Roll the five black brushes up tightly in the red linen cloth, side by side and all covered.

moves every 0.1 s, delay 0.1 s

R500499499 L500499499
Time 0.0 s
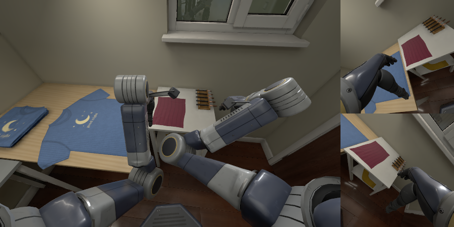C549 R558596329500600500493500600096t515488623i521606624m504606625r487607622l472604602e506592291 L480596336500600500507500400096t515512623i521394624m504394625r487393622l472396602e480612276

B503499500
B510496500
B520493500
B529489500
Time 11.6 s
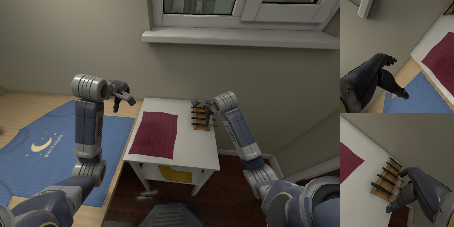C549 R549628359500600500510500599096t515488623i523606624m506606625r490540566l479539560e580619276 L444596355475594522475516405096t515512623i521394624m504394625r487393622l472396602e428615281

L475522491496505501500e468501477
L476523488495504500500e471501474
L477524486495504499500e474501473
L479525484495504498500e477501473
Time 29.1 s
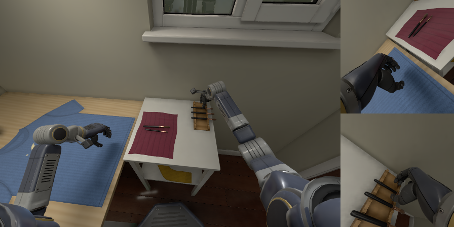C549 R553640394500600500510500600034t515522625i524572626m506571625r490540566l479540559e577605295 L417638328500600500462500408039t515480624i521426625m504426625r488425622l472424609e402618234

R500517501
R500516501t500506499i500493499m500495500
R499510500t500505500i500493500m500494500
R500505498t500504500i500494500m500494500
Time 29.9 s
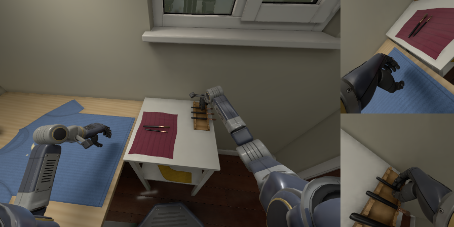C549 R552646394500600500510500600009t515534625i524557626m506558626r490540566l479540559e576607294 L417638328500600500462500408039t515480624i521426625m504426625r488425622l472424609e402618234

Rt500502499i499497499m500498499
Rt501506498i499495498m500497498r500500498l500500499
Rt501508497i499494498m499496498r500500497l500500497
R500498499t501510497m499496498
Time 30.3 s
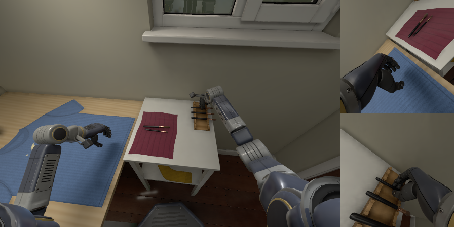C549 R552646394500600500510500600006t515535624i524555626m507556625r490540565l479540558e576607294 L417638328500600500462500408039t515480624i521426625m504426625r488425622l472424609e402618234

R500495499i499494498r500500497l501500498
R499484499t501511497i499493498m500495498r500500497l501501498
R495476496l500501498
R483480488500501501500r500500497l500500498
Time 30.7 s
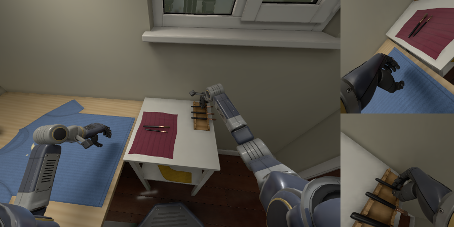C549 R552642394500600500510500600005t515536624i524555626m506556625r490540561l479540555e576606295 L417638328500600500462500408039t515480624i521426625m504426625r488425622l472424609e402618234

R470488479t502510497i498494498l500500498
R461495474500501500500t502509497i498495498r500501497l500501498
R458498472t501507497i499496498m500496498l500501498e489508496
R457500471t501507498m500497499e489507497
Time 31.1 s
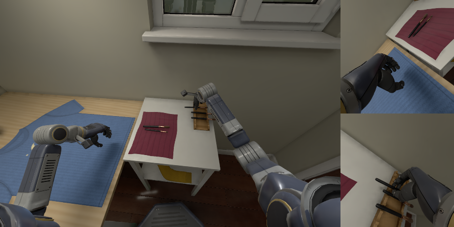C549 R538637385500600501511499599005t515535624i524555626m506556625r490541558l479541553e573609293 L417638328500600500462500408039t515480624i521426625m504426625r488425622l472424609e402618234

R457500472500501500500r499501499
R457500472t502511497i499495498m499496498
R457500471499501500500t502512496i498494498r499501499
R457500471m500495497r500501499
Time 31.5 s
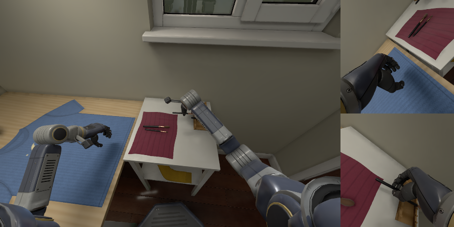C549 R521638374500600501512499599005t515535624i524555625m506556625r490542557l478541552e567613292 L417638328500600500462500408039t515480624i521426625m504426625r488425622l472424609e402618234

R457500471m500495498
R457499472500501500500e481499505
R457499472e479497506
R458499472e476497505
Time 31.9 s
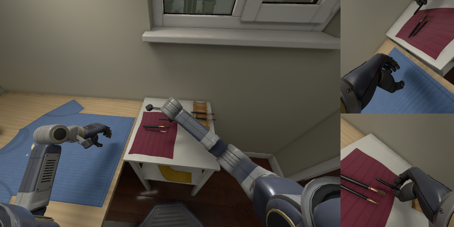C549 R499638360500600501514499599005t515536624i524555626m506556625r490542556l478541551e559614293 L417638328500600500462500408039t515480624i521426625m504426625r488425622l472424609e402618234

R459500472500501500500e475497504
R464504475e477497503
R470510480
R483518488
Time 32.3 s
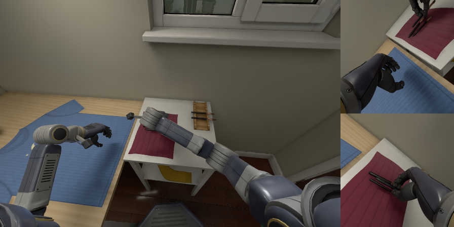C549 R482639349500600501515499599005t515536624i524555626m506556625r490543556l478541551e549613294 L418638328500600500462500408039t515480624i521426625m504426625r488425622l472424609e403618234

R494525495
R500522498
R501514499
R501507499
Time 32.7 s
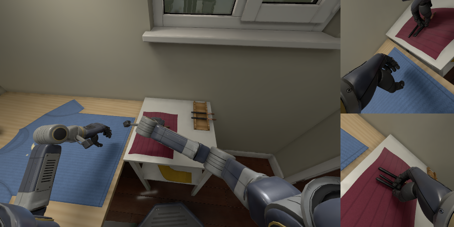C549 R479648347500600500515500599005t515536624i524555626m506556625r490543556l478541551e546615291 L418638328500600500462500408039t515480624i521426625m504426625r488425622l472424609e403618234

hold
hold
hold
R501498499t501506499i499496499m500497499
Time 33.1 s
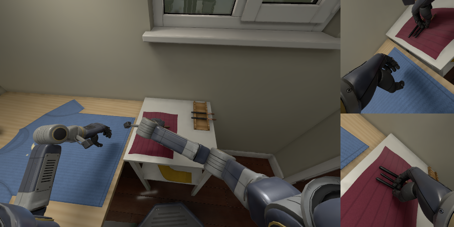C549 R478650347500600500515500599005t515536624i524555626m506556625r490543556l478541551e546615291 L418638328500600500462500408039t515480624i521426625m504426625r488425622l472424609e403618235

R501495498t500501500i500499500m500499500
R501488497t500499500i500502500m500502500
R501481498t500498500i500503500m500503500
R505473502t500497500i500504500m500504500
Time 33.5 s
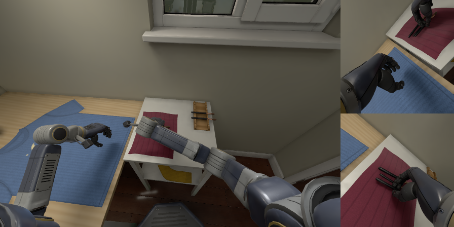C549 R479646346500600500515500599008t515534624i524556626m506557626r490543556l478541551e546615291 L418638328500600500462500408039t515480624i521426625m504426625r488425622l472424609e403618234

R511468506t500492500i500510500m500508500r500499502l500499502
R526477513t500489500i500513500m500512500r500499504l500499504e515494507
R540490519t500492500r500499503l500499503e526500501
R548498522500499500500r500499506l501498503e530505495
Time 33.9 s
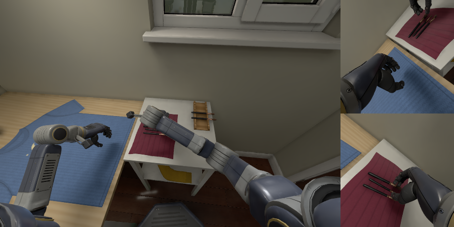C549 R487636351500600501515499599028t515525624i524568626m506568626r490541559l478540554e549613294 L418638328500600500462500408039t515480624i521426625m504426625r488425622l472424609e403618235

R550500522l501498503
R550500523500499500500r500499505
R550500523500499500500r500500502l500500502
R550501523500499500500r500500502
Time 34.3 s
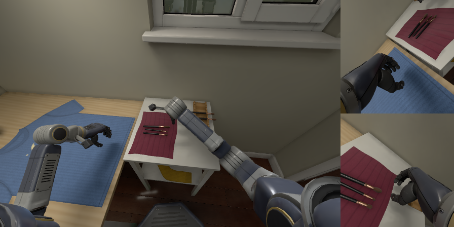C549 R505635360500600500514500599033t514523624i524571626m507571626r490540564l479538557e561615291 L417638328500600500462500408039t515480624i521426625m504426625r488425622l472424609e402618234

R551500523500499500500r500500501e523498494
R550500523500499500500l500501501e523496496
R550500523501499500500e520496497
R550501523
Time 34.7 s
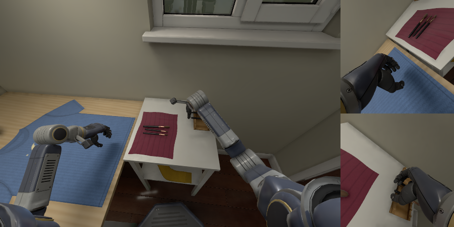C549 R530636372500600500512500599033t514523624i524571626m507571626r490540566l478539559e571615288 L417638328500600500462500408039t515480624i521426625m504426625r488425622l472424609e402618234

R548501522500499500500
R539505518
R528509512
R514507506501500500500
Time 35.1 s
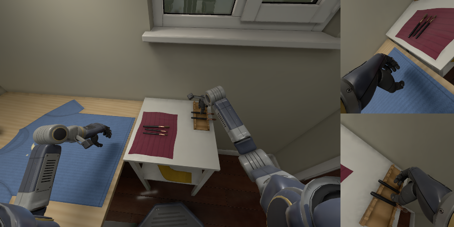C549 R549638381500600499510501599033t514523624i524571626m506571626r490540566l478539559e577612288 L417638328500600500462500408039t515480624i521426625m504426625r488425622l472424609e402618234

hold
hold
R500499499
R500501499t501505500i500494500m500495500
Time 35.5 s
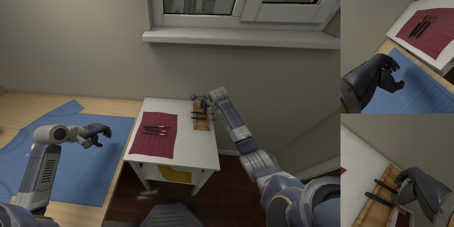C549 R551639382500600500510500599033t514523624i524571626m506571626r490540566l478539559e578613287 L417638328500600500462500408039t515480624i521426625m504426625r488425622l472424609e402618234

R501509500i500493500m500494500
R501517502t500505500i500493500m500494500
R501516501t500505500i500493500m500494500
R500510499t500504500i500493500m500494500
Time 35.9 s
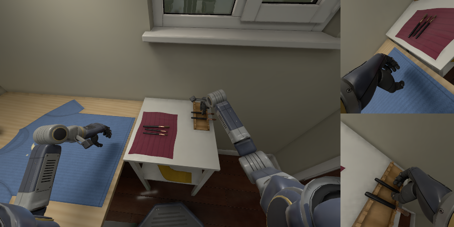C549 R551644383500600500510500599021t515528624i524564626m506565626r490540566l478539559e578613286 L417638328500600500462500408039t515480624i521426625m504426625r488425622l472424609e402618234

R500504499t500504500i500493500m500494500
Rt500505500i500496499m500494500
R501499499t500505500
Rt500505500
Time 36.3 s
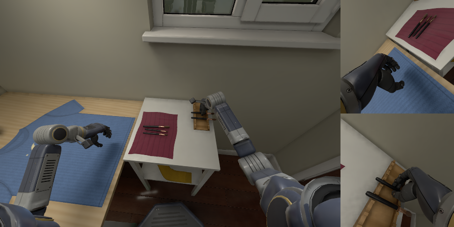C549 R551646383500600500510500599010t515532625i524557626m506558626r490540566l478539559e577614286 L417638328500600500462500408039t515480624i521426625m504426625r488425622l472424609e402618234

Rt500504498i499496499m500498498r500500499
Rt501508497i499493498m499496497r500500497l501500498
R500498499t501509496i499493498m499495497
R500495499t501511497i499494498r500500497l501501497
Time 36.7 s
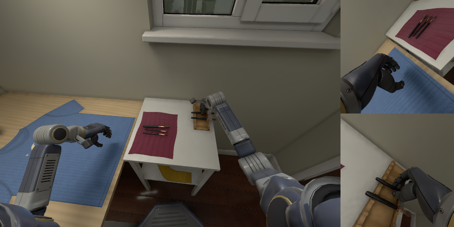C549 R551646383500600500510500599007t515534624i524555625m506556625r490540564l479539558e577614286 L417638328500600500462500408039t515480624i521426625m504426625r488425622l472424609e402618234

R499484498m500495498r500500497e504494506
R495476496t501511497r500500497l500500498
R483480489i499494498r500500497l500500498
R469488482
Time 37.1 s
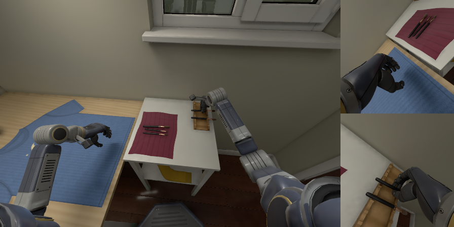C549 R550639382500600501511500599006t515534624i524555625m506556625r490540561l479540555e578613287 L417638328500600500462500408039t515480624i521426625m504426625r488425622l472424609e402618234

R461495477r500501497l500501498
R457499475500501499500
R457500475r500501498l500501498e486504501
R456500474500501500500e486503502
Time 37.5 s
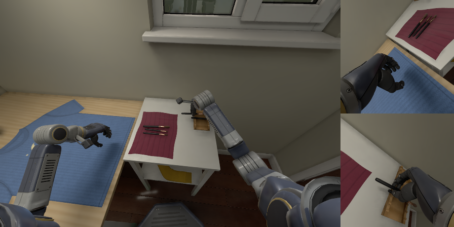C549 R532637372501600501511499599006t515534624i524555625m506556625r490541558l478541553e573615286 L417638328500600500462500408039t515480624i521426625m504426625r488425622l472424609e402618234

R457499474r499501499l500501498e484502503
R457500474
R456500474499501500500
R456500475r500501499
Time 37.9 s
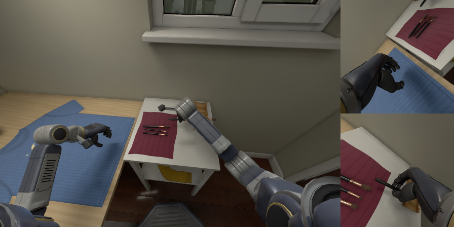C549 R515638362501600501512499599006t515534624i524555625m506556625r490542557l478542551e566617287 L417638328500600500462500408039t515480624i521426625m504426625r488425622l472424609e402618234

R457499475
R457499474500501501500
R457499474e476495509
R458501475e475493509
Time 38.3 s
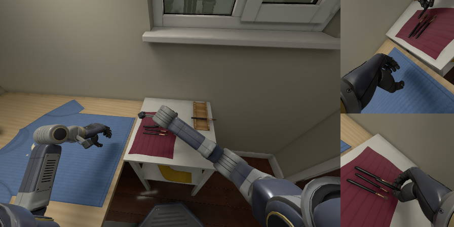C549 R495638351500600500514500599006t515534624i524555625m506556625r490542556l478542551e556617290 L417638328500600500462500408039t515480624i521426625m504426625r488425622l472424609e403618234

R464505479
R472510483500501500500
R485519490
R495525496
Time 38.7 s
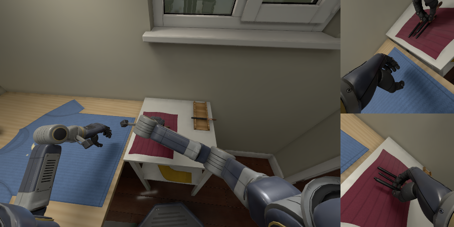C549 R478641341501600500515500599006t515534624i524555625m506556625r490542556l478542551e546615292 L418638328500600500462500408039t515480624i521426625m504426625r488425622l472424609e403618234

R500522498
R502514499
R502506499
R501502499
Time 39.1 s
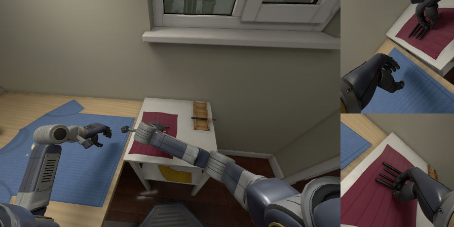C549 R478650341501600500515500599006t515534624i524555625m506556625r490542556l478542551e546617289 L418638328500600500462500408039t515480624i521426625m504426625r488425622l472424609e403618234

hold
hold
hold
R501498498r500501500
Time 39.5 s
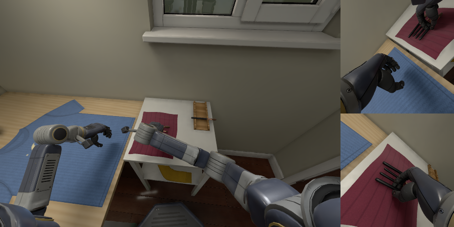C549 R478650341500600500515500599006t515534624i524555625m506556625r490542556l478542551e546617288 L418638328500600500462500408039t515480624i521426625m504426625r488425622l472424609e403618234

R501495498t501506498i499499499m500500499r500500502l500499501
R501488498t500496499i501509500m500508500r500499503l501498505
R501480498t500489500i500513500m500514500r500498507l501497506
R504472501t500487501i500514500m500513501r500499504l501498506e500491511
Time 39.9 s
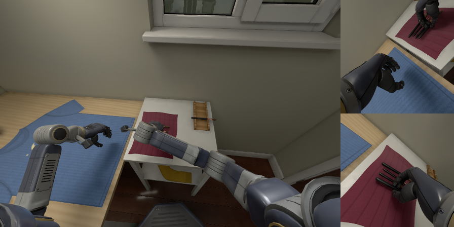C549 R478648340500600500515500599009t515534624i524558625m506559625r490542558l478541552e546617289 L418638328500600500462500408039t515480624i521426625m504426625r488425622l472424609e403618234

R510469505t500491501i499509500
R525478511t500497500r500500502
R540489516500499500500l500500502
R548497519r500500502
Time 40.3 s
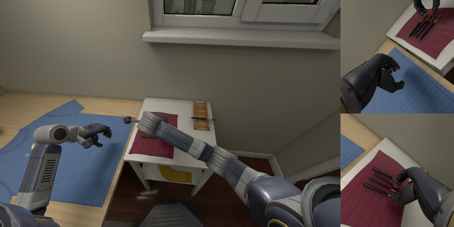C549 R485636344500600500515500599034t515522624i524571625m506572626r490541563l479539558e548614292 L418638328500600500462500408039t515480624i521426625m504426625r488425622l472424609e403618234

R551500519500499500500r500500502e532507490
R551500519500499500500e531505489
R550500520500499500500r500499501
R550501520500499500500r500499501
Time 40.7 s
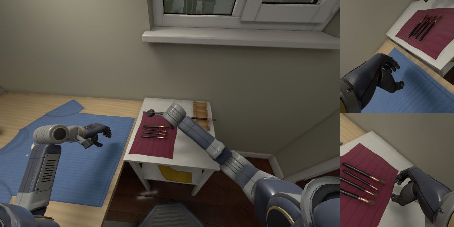C549 R504636352500600500513500599034t515523624i524571625m506572626r490541565l479539560e562618288 L417638328500600500462500408039t515480624i521426625m504426625r488425622l472424609e402618234

R551501519
R551500519500499500500
R550500520e520498494
R550500520501499500500e520496496
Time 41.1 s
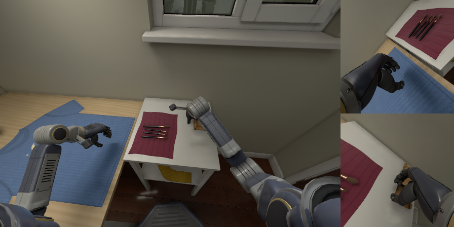C549 R526636361500600500512500599034t515523624i524571625m506572626r490540566l479539560e571619282 L417638328500600500462500408039t515480624i521426625m504426625r488425622l472424609e403618234

R549501519
R540506515
R528509510
R514507504500499499500
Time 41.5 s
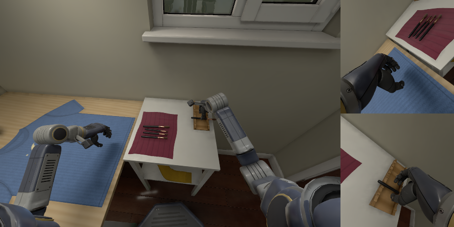C549 R548638370500600500511500599034t515523624i524571625m506572626r490540566l479539560e578618280 L417638328500600500462500408039t515480624i521426625m504426625r488425622l472424609e402618234

R504502501
R500500499500500500500
hold
R500499499
hold
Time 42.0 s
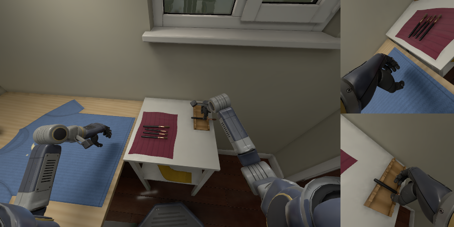C549 R550639371500600500510500600034t515523624i524571625m506572626r490540566l479539560e579618279 L417638328500600500462500408039t515480624i521426625m504426625r488425622l472424609e402618234

R500504500t500504500i500496500m500494499
R499514501
R499517501t500504500i500496500m500494500
R500513500t500504500i500495500m500496500
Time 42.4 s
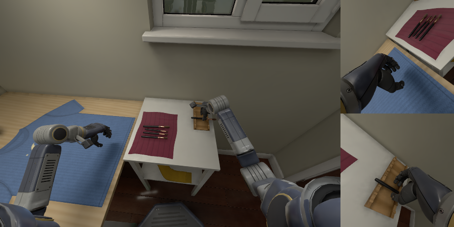C549 R550643372500600500510500600026t515526624i524568625m506566625r490540566l479539560e578619278 L417638328500600500462500408039t515480624i521426625m504426625r488425622l472424609e402618234

R500507499m500495500
R501502499t500503500i500495500m500495500
R501500499t500504500i500495500m500495500
Ri500495500m500495500
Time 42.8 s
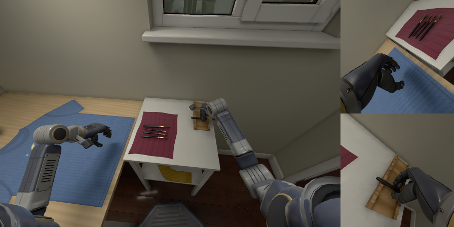C549 R550646372500600500510500600017t515530624i524563625m506561625r490540566l479539560e577620277 L417638328500600500462500408039t515480624i521426625m504426625r488425622l472424609e402618234

Rt500504500i500495500m500495500
Rt500504500i500495500m500495500
R500498499t500502500i500495500m500497500
R500497499t500499500i500494500m500500499
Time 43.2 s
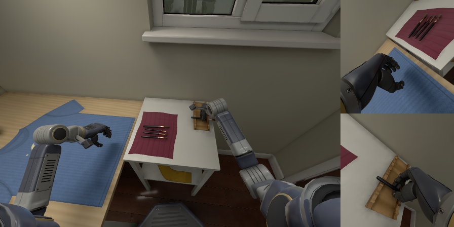C549 R550646372500600500510500600009t515533625i524557626m507556626r490540566l479539560e577620277 L417638328500600500462500408039t515480624i521426625m504426625r488425622l472424609e402618234

R499490499t500505499i500498499m500497499
R498478498t501511497i499498498m499495498r500501498l500501498
R487476493t502515496i499498498m499494498r500500497l501500497e502494509
R471485485t501513496i499496498m499494497r500500497l501501497e496498506
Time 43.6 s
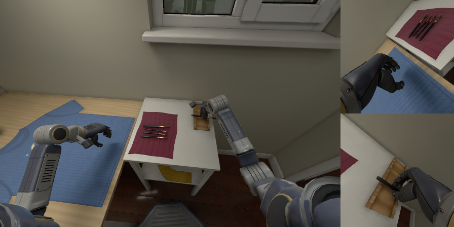C549 R549640371500600500510500599007t515533624i524556625m506555626r490540565l478539559e578619279 L417638328500600500462500408039t515480624i521426625m504426625r488425622l472424609e402618234

R459493479500501500500i499494498m500493497r500500497l501501497e488503503
R453497476r500500497e484504503
R451499475500501500500r500500497l500500498e483503504
R451500475500501500500r500500497l500500498e482502506
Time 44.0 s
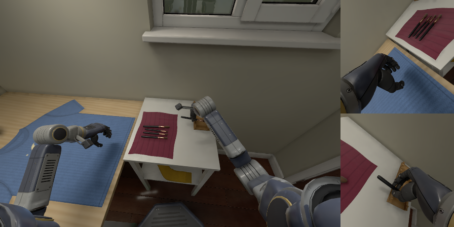C549 R530637362500600500511500599007t516534624i524556625m507555626r490540561l479540555e574619280 L417638328500600500462500408039t515480624i521426625m504426625r488425622l472424609e402618234

R451500475500501500500e481500509
R452500475500501500500r500501497l500501498
R452499476500501500500
R452499476
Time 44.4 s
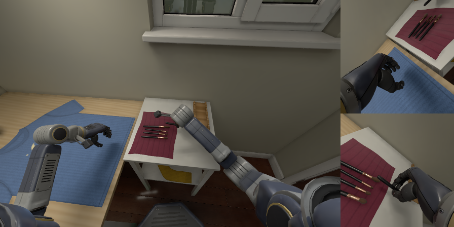C549 R508637351500600501513499599007t516534624i524556625m507555626r490541558l479541553e565620283 L417638328500600500462500408039t515480624i521426625m504426625r488425622l472424609e402618234

R452500475499501500500r499501499l500501498
R452500475
R455501477500501501500e471491512
R460504479r500502499
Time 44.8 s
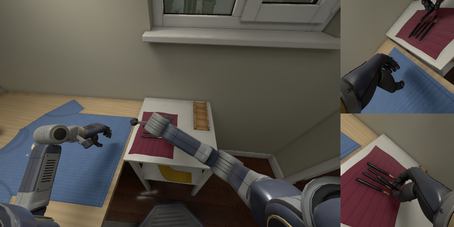C549 R487637341501600500514500599007t516534624i524556625m507555626r490542556l478542551e553618288 L417638328500600500462500408039t515480624i521426625m504426625r488425622l472424609e403618234

R471513484
R485524492
R496526497
R501520498
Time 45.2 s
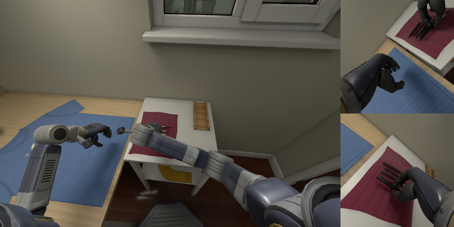C549 R476644335500600500515500599007t516534624i524556625m507555626r490543556l478542550e545617289 L418638328500600500462500408039t515480624i521426625m504426625r488425622l472424609e403618235

R502511499
R501504500
R501500499500501500500
R501500499
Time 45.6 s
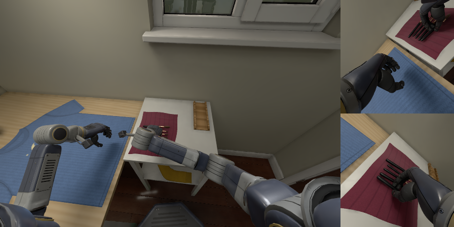C549 R476649335500600500515500599007t516534624i524556625m507555626r490543556l478542550e545618287 L418638328500600500462500408039t515480624i521426625m504426625r488425622l472424609e403618235

hold
Rt501511497i499495498m499494497
R501498498t500505499i499498500m500497499 L512500508500503500500
R500497498t500499500i500501500m500501500 L526502520500509500500
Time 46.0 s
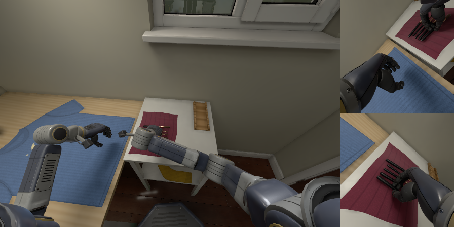C549 R476649335500600500516500599007t516533624i524556625m506555625r490543556l478542550e545618287 L418638328500600500461500408039t515480624i521426625m504426625r488425622l472424609e403618235

R500491498t500498500i500502500m500502500 L534503527501512500500
R501484498t500497500i500503500m500503500 L536503529501512500500
R507485503500495500500t500497500i500504500m500504500 L536502528501512500500e494487537
R514492511500488500500t500492500i500510500m500512500r500499502l500499501e520500502 L536502527500513500500
